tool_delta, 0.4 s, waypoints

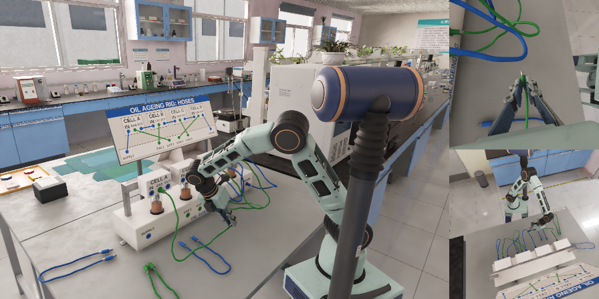R 34 640 936, 42 86 27, 83 -25 -50, 12. Base. Camera 727, 1 34 94, 100 -2 0

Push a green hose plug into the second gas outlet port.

R522460489507520442488 B500500500
